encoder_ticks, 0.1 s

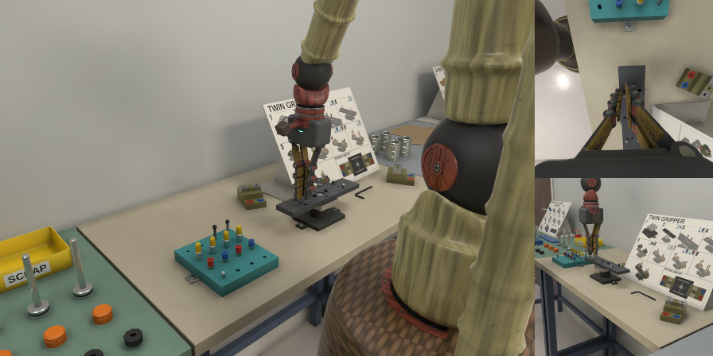R joints 34 4 37 104 1 34 66, 419 -254 111, 0 1 -100, 98 -18 0, 6. Torso joints 262. Camera -35 507 504, 55 -74 -38, -80 -60 1
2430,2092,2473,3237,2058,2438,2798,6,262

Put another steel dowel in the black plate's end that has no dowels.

2431,2094,2478,3237,2054,2426,2799,0,262
